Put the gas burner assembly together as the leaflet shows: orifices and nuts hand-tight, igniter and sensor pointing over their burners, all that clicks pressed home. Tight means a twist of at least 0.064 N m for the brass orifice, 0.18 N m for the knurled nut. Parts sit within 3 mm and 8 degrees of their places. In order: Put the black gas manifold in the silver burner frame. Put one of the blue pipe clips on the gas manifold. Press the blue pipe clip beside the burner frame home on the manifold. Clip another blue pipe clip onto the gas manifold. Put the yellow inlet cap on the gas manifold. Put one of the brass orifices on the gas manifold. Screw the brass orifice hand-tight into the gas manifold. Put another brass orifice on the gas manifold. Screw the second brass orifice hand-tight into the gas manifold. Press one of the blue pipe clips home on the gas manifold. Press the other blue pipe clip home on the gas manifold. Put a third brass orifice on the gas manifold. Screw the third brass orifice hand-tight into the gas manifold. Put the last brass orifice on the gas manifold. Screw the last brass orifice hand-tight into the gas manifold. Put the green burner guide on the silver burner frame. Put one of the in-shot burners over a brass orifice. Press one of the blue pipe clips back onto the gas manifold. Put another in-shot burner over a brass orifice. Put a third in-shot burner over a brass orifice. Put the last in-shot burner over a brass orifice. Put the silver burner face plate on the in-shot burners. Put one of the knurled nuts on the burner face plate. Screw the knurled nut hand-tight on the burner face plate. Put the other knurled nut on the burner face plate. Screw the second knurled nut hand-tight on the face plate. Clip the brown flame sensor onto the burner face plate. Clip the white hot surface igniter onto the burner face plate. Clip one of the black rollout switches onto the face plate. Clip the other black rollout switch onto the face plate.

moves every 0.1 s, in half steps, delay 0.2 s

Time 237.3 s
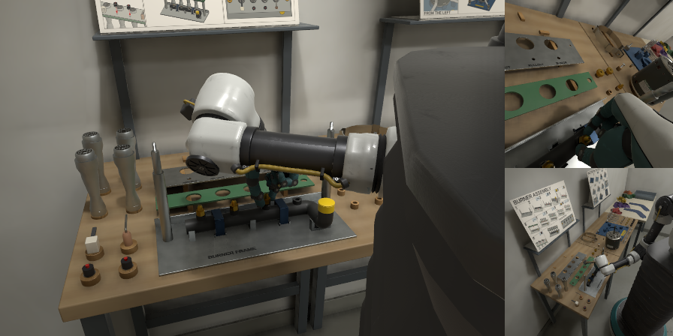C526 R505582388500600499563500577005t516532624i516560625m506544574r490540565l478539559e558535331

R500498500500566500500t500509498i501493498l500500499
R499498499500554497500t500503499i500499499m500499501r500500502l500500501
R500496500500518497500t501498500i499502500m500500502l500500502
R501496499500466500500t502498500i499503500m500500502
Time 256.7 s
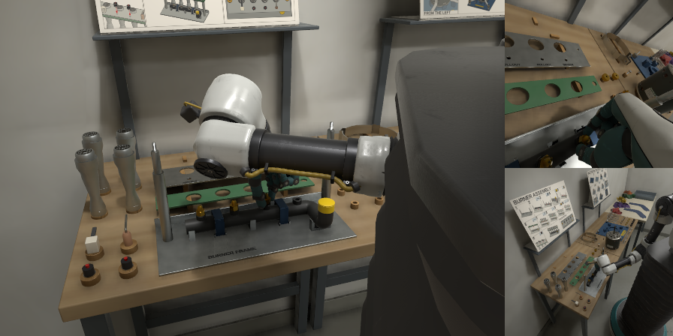C526 R505582388500600499560500580005t516532625i516561625m506543574r490540566l479539559e560535330

R500496500501518499500t500499500i499502500l501500500
R501496499500466500500t500497500i499504501m500500501r500500501
R500496497500434500500t501501500i500501501l500500501
R501498496500444500500t501507499i501496499m500500499r500500499l500500499
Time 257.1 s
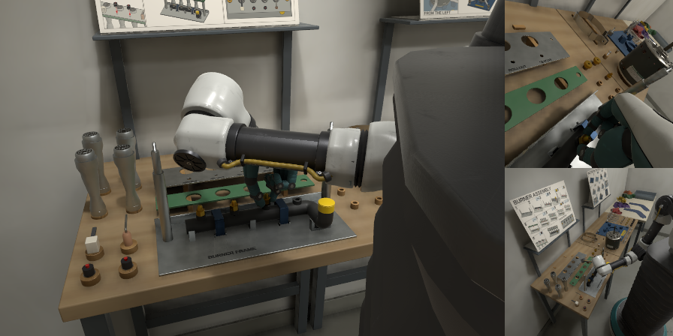C526 R505582388501600500582500558003t515533624i516559624m506544573r490540565l478539558e554534333

R500498497500482500500t501511497i501491497m500500497r500500497l500500497
R500498500500534500500t500512497i501491497m500500497
R500498500500566500500t500508498i501494498
R500496500500554500500t500502500i500499500m500500501r500500501l500500501
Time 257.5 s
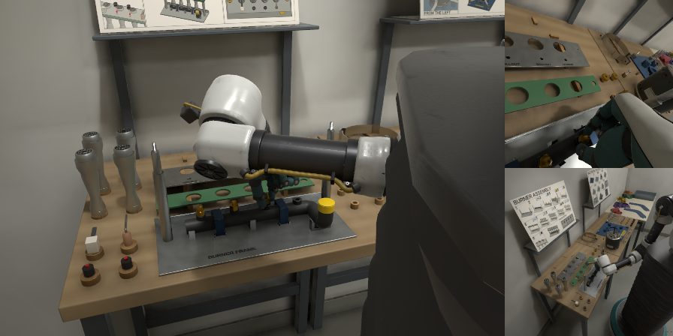C526 R505582388500600500560500580003t516533624i516559625m506544572r490540564l479539558e560535329

R500496500500518500500t501498500i500502500m500500502r500500502l500500502
R501496499500466500500t502498500i500503500
R500496497500434500500t501503499i500501500m500500502r500500502l500500502
R501498496500444500500t501508498i500496499m499500500r500501500l500500501
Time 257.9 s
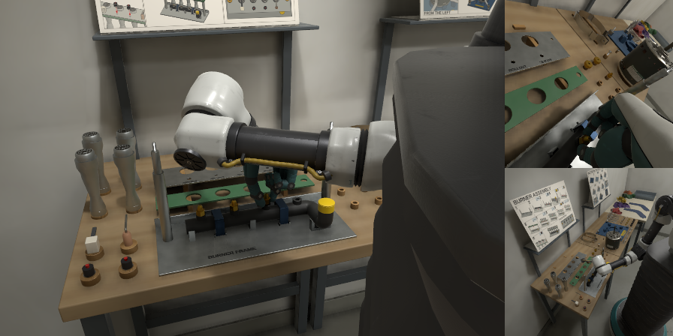C526 R505582388500600499582500558003t514533624i516559625m506544572r490540564l479539557e554534333

R500498497501482501500t501512497i501492498m500500497r500500498l500501498
R499498499501534501500t500513497i501491498r500500497l501500497
R499498499501566499500t500509498i501494499l501500499
R500498500500554497500t500502499i500498499m500500501r500500501l500500501
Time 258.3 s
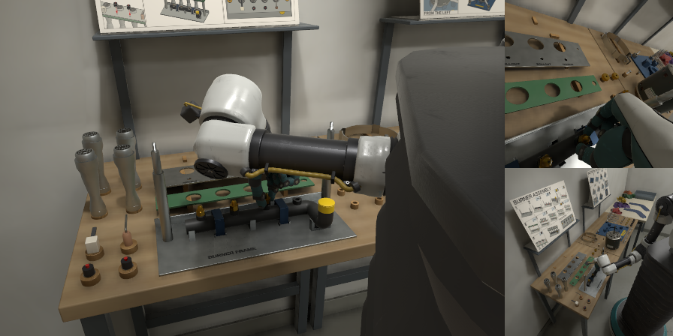C526 R505582388500600500560500580003t516533624i516559624m506544572r490540565l478539558e560535330

R501498499499518499500t502498500i500502500m500500502l500500502
R501498499500466500500t502498500
R500496497500434500500t500502500m500500503r499500502l500500502
R500496497500444500500t500507498i500497499m500500501r499500501l500499500
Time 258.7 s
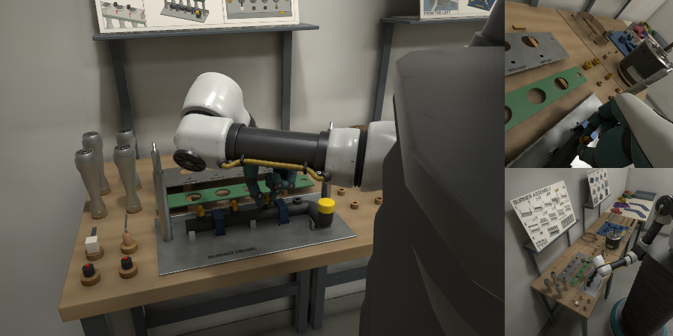C526 R505582388501600500581500558004t515532624i516559624m506544572r491540564l479540558e553534333

R500496497500480500500t500511497i501492498m500500497r500501498l500500497
R500498500501534501500t500512496i501491497r500500497l501500497
R500498500500566500500t500509498i501494499m500500498r500500498l501500499
R499496499500554500500t500503500i500499500m500500502r500500501l500500501
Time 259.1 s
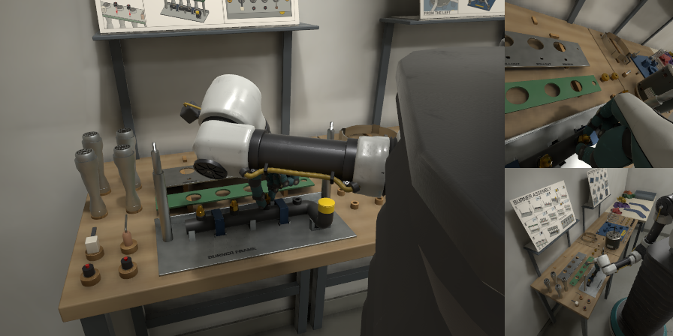C526 R505582388500600499560500580003t516533624i516559624m507544573r490540565l478539558e560535330

R499496499501518499500t502498500i500503500r500500502l500500502
R501496499500466500500t502498500m500500502
R501496499500434500500t500503499i499501500m500500502r500500502l500500502
R503496497500444500500t499508499i500496500m499500500r500500501l500500501
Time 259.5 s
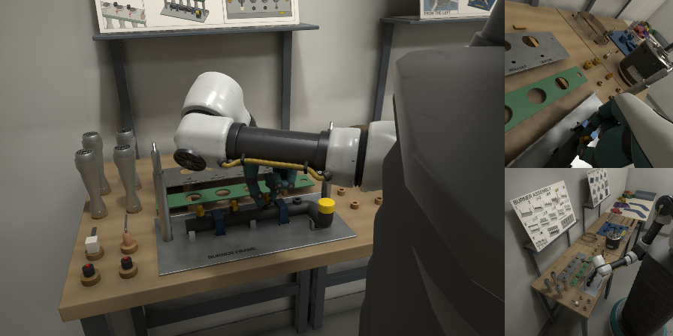C526 R505582388500600500581500558003t515533624i516559625m507544572r490540564l479539557e554534333

R500498497500482500500t500512497i501491498m500500497r500500497l500501498
R500498497500534500500t500513496i502490497r500500497l501501497
R500498500500566500500t499509497i501493498l501500499
R500498500501556499500t500502499i500498499m500500501r500500502l500499501
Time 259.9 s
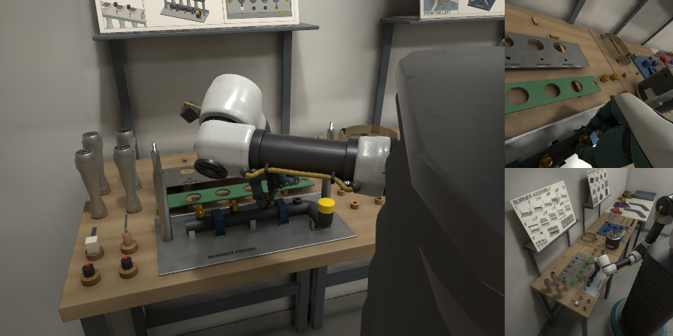C526 R505582388500600500560500580003t517534625i516559625m506544572r490540565l478539559e560535330

R500496500501518499500t501498500i499502500m500500502
R500496497500466500500t502497500i499504500l500500502
R500496497499434501500t500502500i500502501m500500502r500500501
R503498497500444500500t499507498i500496499m500500501l501500500
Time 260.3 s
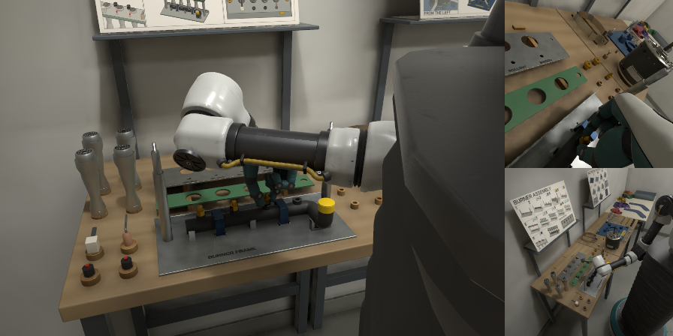C526 R505582389501600500581500558004t515532624i516559624m507544572r490540565l478539558e553534333

R501498499500482500500t500511497i501491498m500500497r500500497l501500497
R499498499500534500500t500512496i501491497
R499498499501566499500t500509498i501494498m500500498r500500498l500500499
R499496499501556499500t500502500i500499500m500500502r500500502l500500501
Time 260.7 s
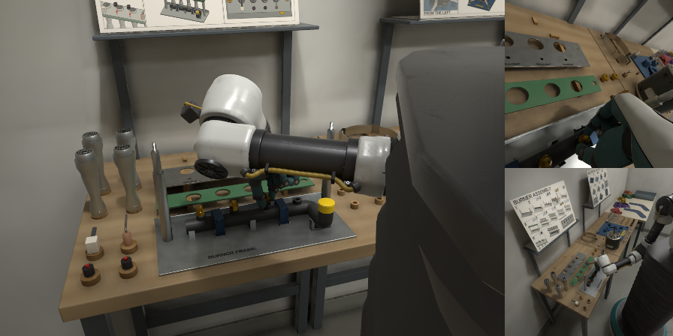C526 R505582388500600499560500580003t517533624i516559624m507544572r490540565l479539558e560535330

R501496499500518500500t501498500i500502500l500500502
R501496499500466500500t502498500i500502500m500500502
R501496499500434500500t500502500m499500502r500500502l500500502
R500498497500444500500t500508499i500496500m499499500r500501500l500500501
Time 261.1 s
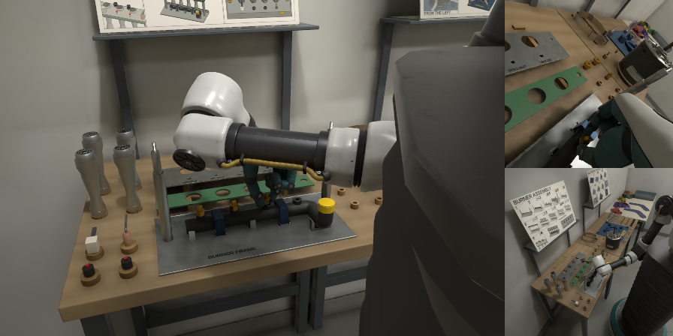C526 R505582388500600500581500558004t515532624i516559625m507544572r490540564l479539558e553534333

R500498497501482501500t500512497i501492498m500500497r500500497l500500498
R499498499501534501500t500513496i501491497m500500497l501500497
R500498500500566500500t500509497i501493498r500500498l501500499
R500498500499554499500t500502500i500498500m500499501r500500501l500500501
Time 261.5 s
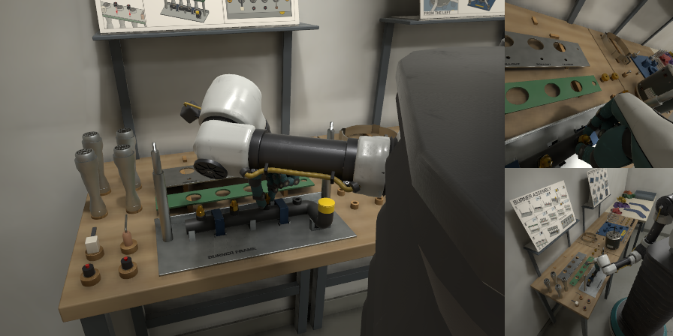C526 R505582388500600500560500580003t517533625i516559625m506544572r490540564l479539559e560535330

R501496499500518497500t501498500i500502500m500500502r500500502
R500496497500466500500t502497500i500504500m500500502l500500502
R500496497500434500500t500504499i500501500m500500502r500500502
R500498497500444500500t500509498i501495499r500500501
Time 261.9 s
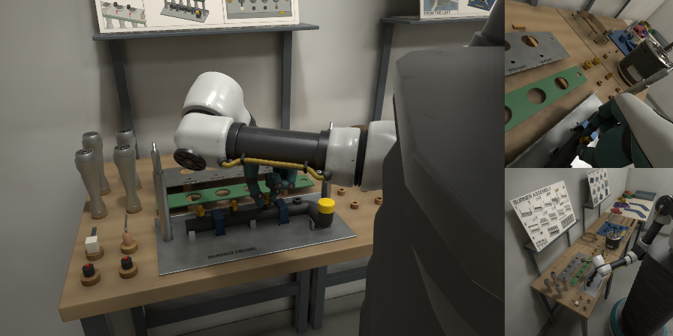C526 R505582388501600499581500558004t515532625i516559625m506543572r490540564l479539558e553534333

R501498499501482501500t500513497i501490498m500500497r500500498l500500498
R500498500501534501500t500513496i501489497m500500497r500500497l501500497
R500498500500566500500t500509498i501492498r500500498l501500498
R499498499500554497500t500503499i501499499m500500502r500500501l500500501
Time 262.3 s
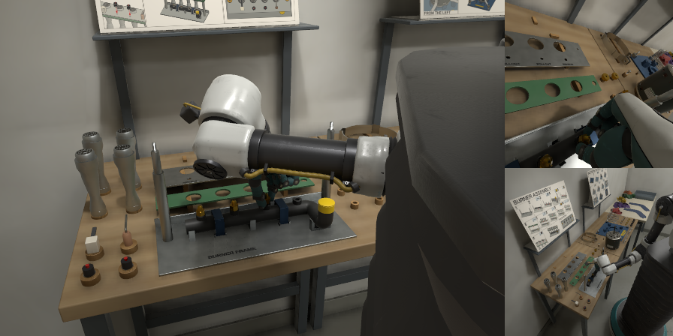C526 R505582388500600500560500580002t516534624i516559625m506543573r490540565l479539559e560535330

R500496497501518499500t501499500i500502500r500500502
R500496497500466500500t502498500i500503500r500500502
R501496499499434501500t500503499i499501500m500500502r500500502l500500502
R501498499500446500500t500508498i500496499m499500500r499500500l500500501
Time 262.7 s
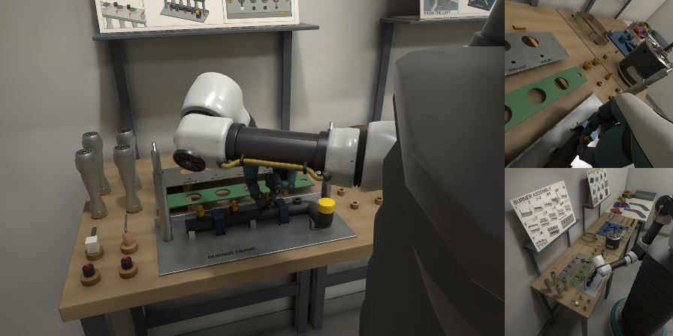C526 R505582388501600500582500558003t514533624i516559625m506543572r491540564l479539558e553534333

R501498499500482500500t500512497i501491498m500500497r500500498l500501498
R499498499500534500500t500513496i501491497r500500497l501500497
R500498500500566500500t500509498i501494498l501500499
R500496500501554499500t500503499i500499499m500500501r500500501l500500501
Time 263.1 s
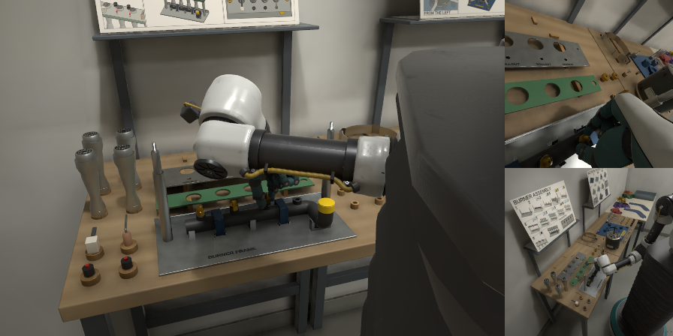C526 R505582388500600499560500580003t516533624i516559625m506544573r490540565l478539559e560535330

Rt501498500i500502500m500500502l500500502
Rt502498500i500503500r500500502
Rl500500501
Ri500501500
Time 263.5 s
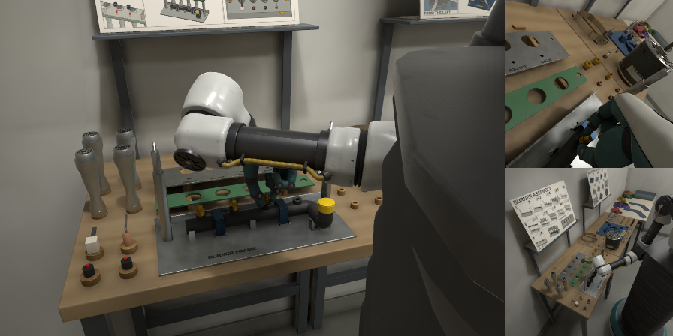C526 R505582388501600500582500557004t515532624i516559624m506544572r490540564l479539558e553534333

hold
hold
R499498499500464500500
R499498499500432500500t499504500i499500501m500500502r500500501
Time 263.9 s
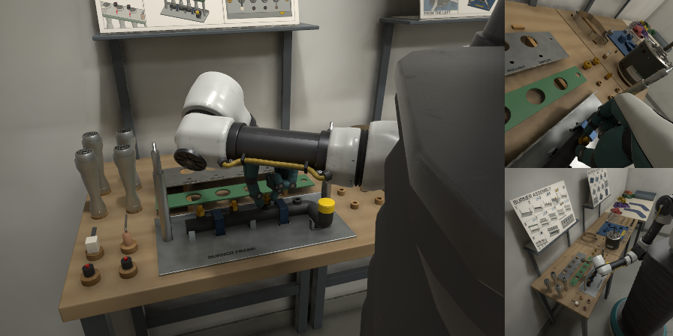C526 R505582388501600500582500558006t516531624i516561624m506544573r490540565l478539559e553534333

R501498496500442500500
R501496496501482501500t499500500i500498501m500500501
R501498499501534501500t499504499i500499500
R501500499500566500500t499506498i500497499m500500499r500501499
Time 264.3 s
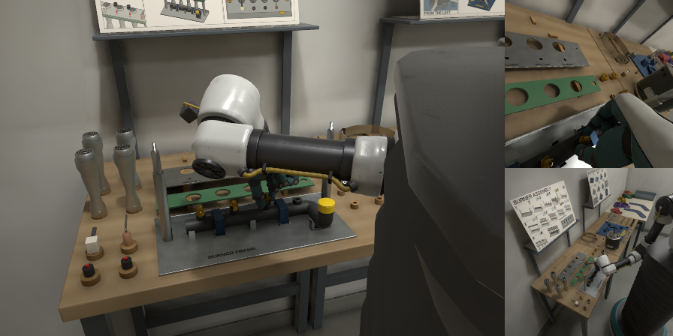C526 R505582388501600500560500580005t516532625i515561625m506544574r490540566l478539559e560535330

R499496499500554500500t500504499i500499499
R499496499501518499500t501500500i500502500r499500500
R500496500500466500500t501497500i500504500m500500501r500500501
R501496499500434500500t501502499i500501500
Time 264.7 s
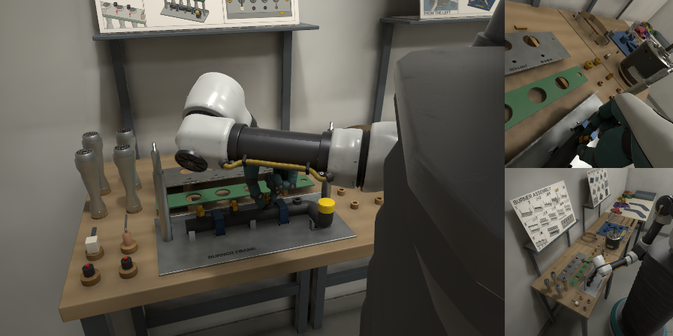C526 R505582388500600500582500558004t514533624i516560625m506544574r490541565l478539559e554534333

R503496497500446500500t500507498i500495499m500500499r500500499
R500498497500482500500t501512497i501490497m500500497r500500497l501500497
R499498499500534500500t500513497i501490497m500500497
R500498500500566500500t500509498i501494498l501500499
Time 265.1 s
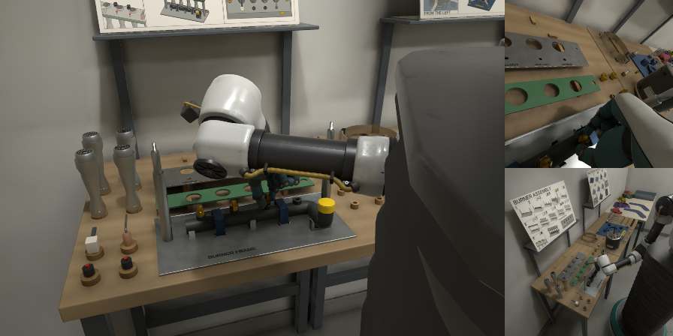C526 R505582388500600500560500580004t516533624i516559625m507544574r490540565l478539559e560535330

R500498500501554499500t500502499i500498500m500500501r500500501l500500501
R501496499501516499500t501498500i500502500m500500502r500500502
R501496499500466500500t502498500l500500502
R500498497499434501500t501502500i500501501r500500502
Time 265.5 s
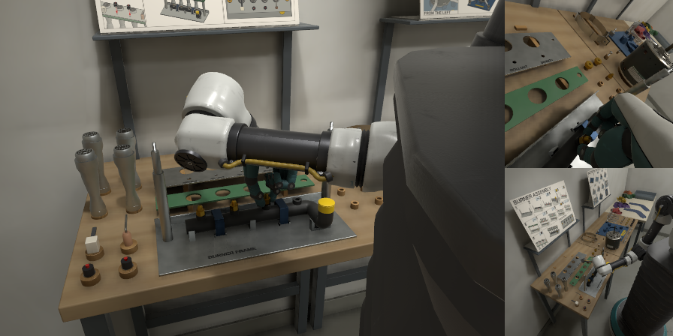C526 R505582388500600500582500558003t514533624i516559625m507544572r490540564l479539557e554534333

R500498497500446500500t500507499i500496500m500500499r499500500
R500498497501482499500t500509498i501494499m500500497r500500497l500500497
R499498499500534500500t500509498i501493498l501500497
R500498500500566500500t500507498i501495498r500500498l501500499
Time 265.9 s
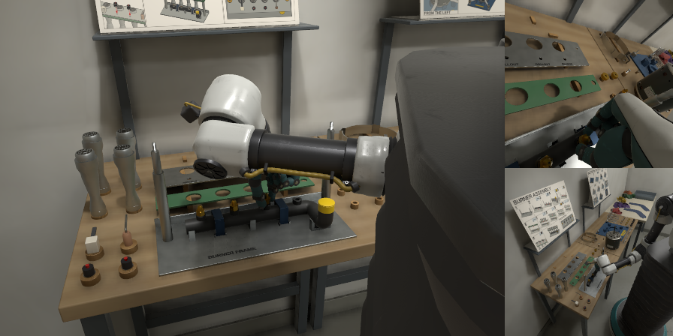C526 R505582388500600500560500580004t516533624i516559625m507544573r490540565l479539559e560535330

R500496500500556500500t500502500i500499500m500500501r500500501l500500502
R501496499501518499500t501498500i499502500m500500502r500500502
R501496499500466500500t502497500i499504500
R500496497500434500500t500504499i500499500m499499502r500500502l500500502
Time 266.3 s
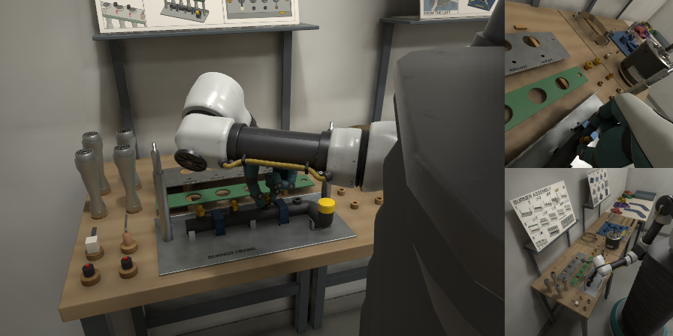C526 R505582388500600500581500559003t515533624i516559625m507544571r490540563l479539557e554534333

R500496497500444500500t500509498i501494499m500499500r500500501l501500500
R500498497500482500500t500513497i502490497m500500497r500500497l500500497
R501498499500534500500t500513496i502489496m500500497r500500497l501500497
R500498500500566500500t499509498i501492498l500500499
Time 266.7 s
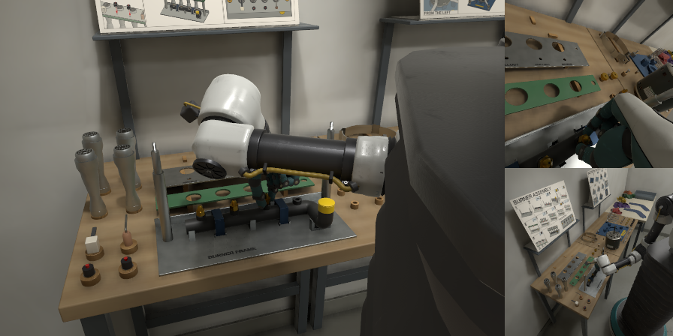C526 R505582388500600500560500580003t516533624i516559625m506543573r490540565l479539559e560535330

R499498499501554499500t500503499i500498500m500499501r500500502l500500501
R500496497501518499500t501498500i499502500m500500502l500500502
R500496497500466500500t502497500i499504500
R501496499499434501500t500503500i500499500m500501503r500500502l500500502
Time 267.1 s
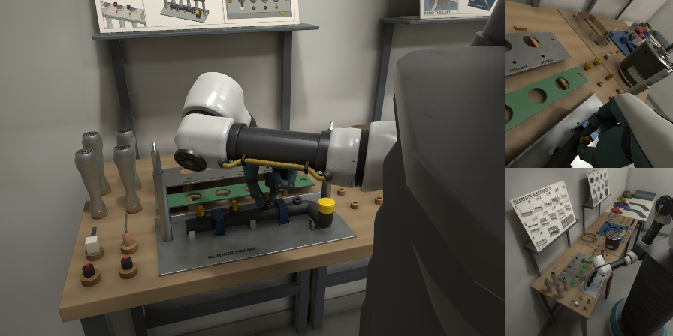C526 R505582388500600500582500558003t514533624i516559625m506543571r490540564l479539557e554534333

R501498499500444500500t500508498i501494499m500500501r500501500l500500501
R501498499500482500500t500512497i501489497m500500497r500500497l500500497
R499498499500534500500t500514496i502489497l501500497
R499498499500566500500t499510497i501492497m500500498r500500498l501500499
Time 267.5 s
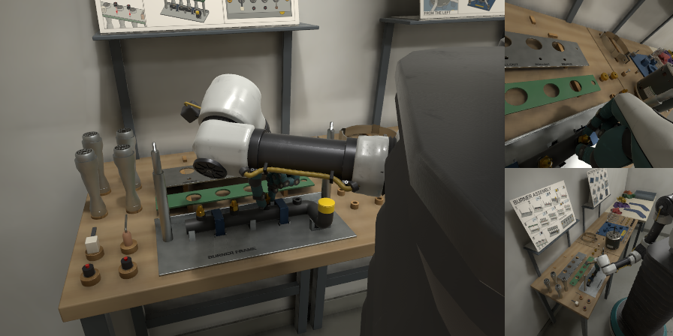C526 R505582388500600499560500580003t516533625i516559625m506544574r490540565l479539559e560535330

R499498499501554499500t500503499i500498499m500500502r500500501l500500502
R500496497501518499500t502498500i500502500r500500502
R501496499500466500500t503496500i500504500m500500502
R501496499500434500500t500503499i500499500m500500502r500500502l500500501
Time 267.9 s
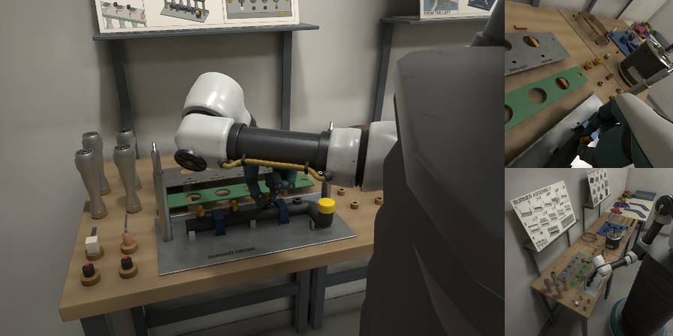C526 R505582388500600500582500558003t514533624i516558625m507544572r491540563l479539558e554534333

R501498499500444500500t499508499i500494499m499500500r499500501
R500498497500482500500t500513497i501490497m500500497r499501498l500500498
R499498499500534500500t500513496i502490496r500500497l501500497
R499498499500566500500t499509497i501493497r500500498l501500499
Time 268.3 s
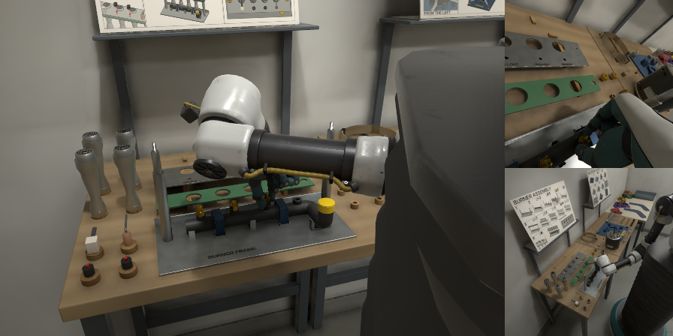C526 R505582388501600500561500579004t516532624i516559625m506544574r490540565l478539559e560535330

R499496499501554499500t500503500i500498500m500500501r500500501l500500501
R501496499501518499500t501498501i499502501m500500502r500500502
R501496499500466500500t502496500i499504500r500500502l500500502
R501498499499434501500t500503499i500499500m500500502r500500502
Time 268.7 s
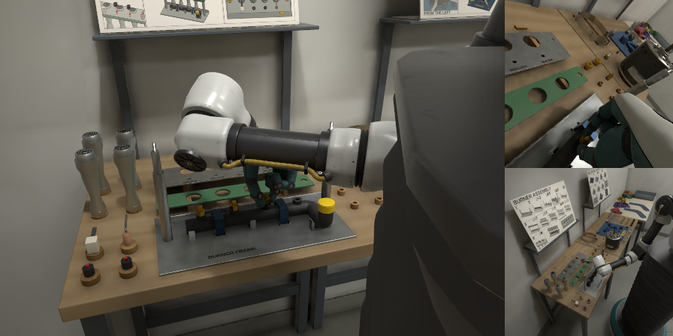C526 R505582388501600500582500558003t514533625i516559625m506544572r490540563l479539558e553534333

R500496497500444500500i500499500
R500496497501482501500r500500501
R499498499501534501500t499503500
R500498500500566500500t500503499i501498499
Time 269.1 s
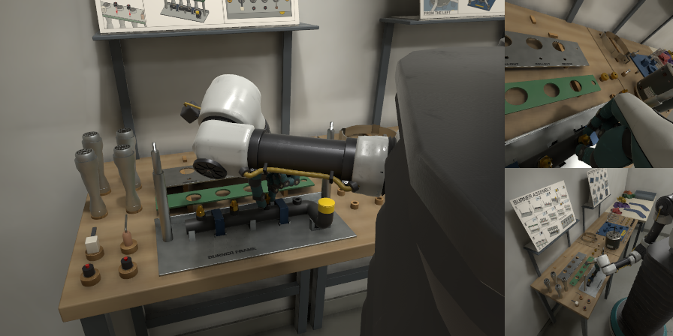C526 R505582388501600499560500580004t516532625i516560625m507544574r490540566l478539559e560535330

R499496499501554499500t500501500i500499500
R499496499501518499500t501498500i500502500
R500496497500468500500t501496500i499504500
R501496499500434500500t500502500i499500500
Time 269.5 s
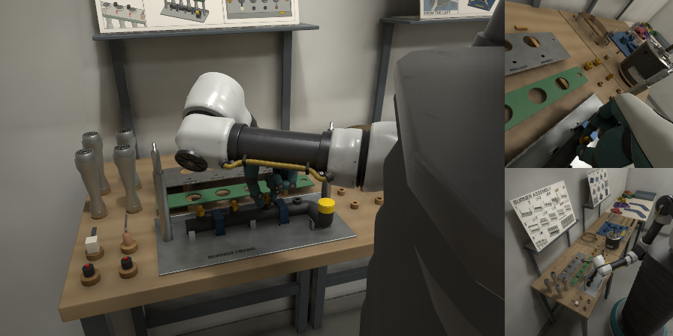C526 R505582388500600500581500558004t515532625i516560625m507544574r490540566l478539559e554534333

R503498497500444500500t500508498i501495499
R501498499500482500500t499505499i500497500
R499498499500534500500t499504498i500498499
R499498499500566500500t499504499i500497499m500500499r500500499
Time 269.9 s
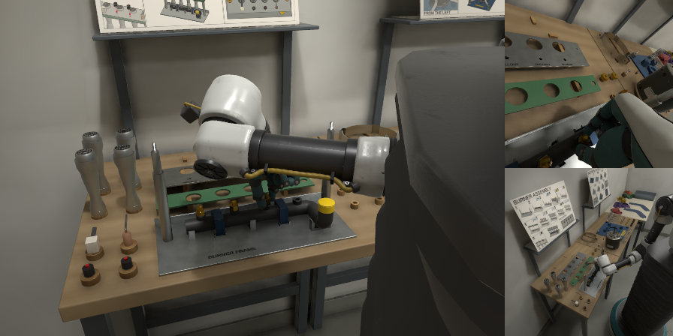C526 R505582388500600500560500580004t516532625i516559625m507544574r490540566l479539559e560535329

R499496499500554500500t500502500i500499500m500500499r500500499
R500496500500518500500t501499500i500501500m500500501r500500501
R501496499500468500500t502497500i500503500m500500501r500500501
R501496499500434500500t500503500i500499500
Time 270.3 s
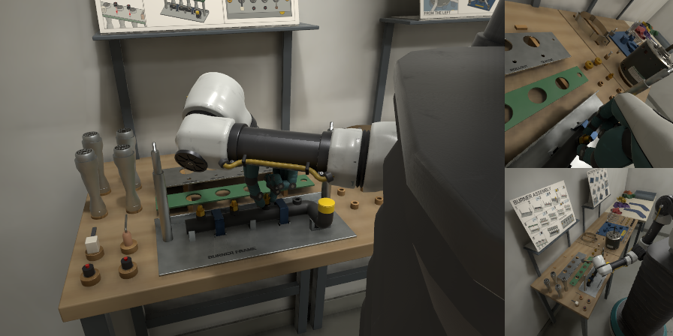C526 R505582388500600500581500558004t515533624i516559625m507544573r490540565l479539559e554534333

R501498496500444500500t500508499i501494499m500500499r500500499l500500499
R500498497501480499500t500512497i501490497m500500497r500500497l500500497
R499500499501534499500t500513496i502490497l501500497
R499498499500566500500t499509497i501492497l501500499
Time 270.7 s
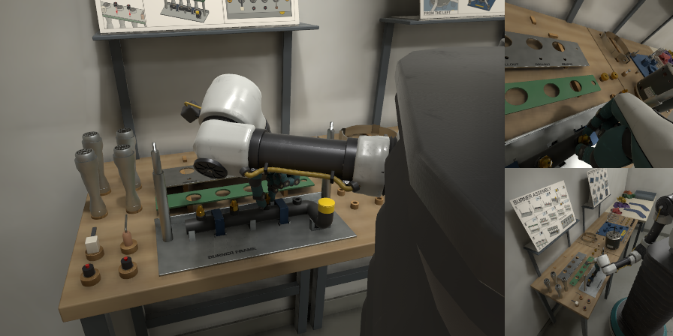C526 R505582388500600499560500580003t516533625i516559625m507544574r490540565l478539559e560535330

R500496500500556500500t500503499i500498499m500500501r500500501l500500501
Rt501498500i499502500m500500502r500500502
Rt502496500i500504500l500500502
R500496497500498500500l500500501
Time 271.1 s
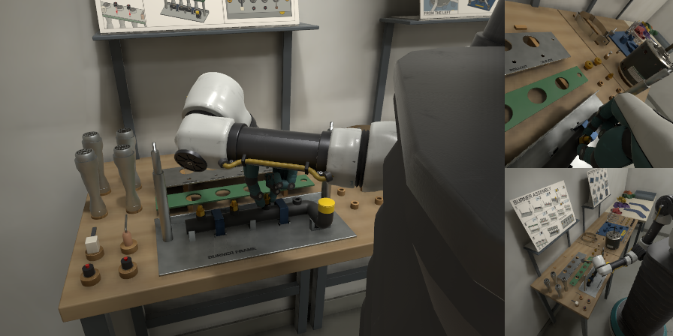C526 R505582388500600500582500557003t514533624i516558625m507544572r490540564l479539557e554534333

Rt501498500
hold
Rt499500500i499501500r500500501l500500501
R499498499500480500500i499501501
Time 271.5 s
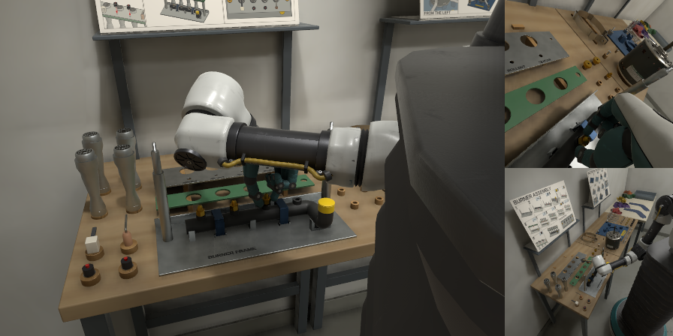C526 R505582388500600500582500558008t516529624i516562625m507544574r490540565l478539559e553534333

R499498499500444500500m500499501l501500501
R501498496500436500500t499505500i500496500
hold
R500498497501510501500t500502499
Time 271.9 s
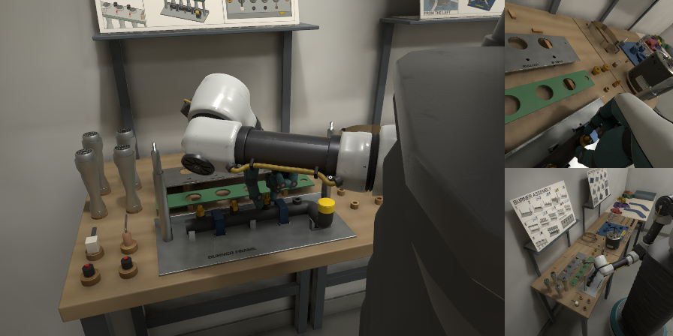C526 R505582388501600499567500574009t515530624i515563626m507544574r490540566l479539560e556535331

R500498500500554500500t501506498i501494498m500500498r500500498l500500499
R497498500500564500500t500503499i500497499m500500499r500500499
Rt500500501i500501501m500500501r500500501l500500501
R499496499501492499500t500497501i499504501m500500501r500500501l500500501
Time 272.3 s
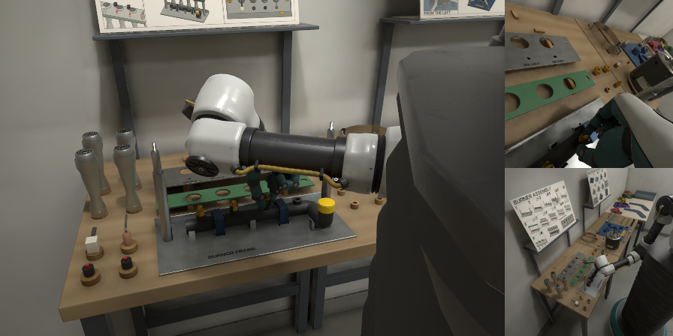C526 R505582388500600499575500566003t515532624i516559625m507543574r490540565l479539559e557535331

R501496499500446500500
R503496497500436500500t501506499i501494499
Rt501511497i502489497m500500497r500501498l500500498
R500498497500508500500t500502500i500499500m499500500r500501500l500499500
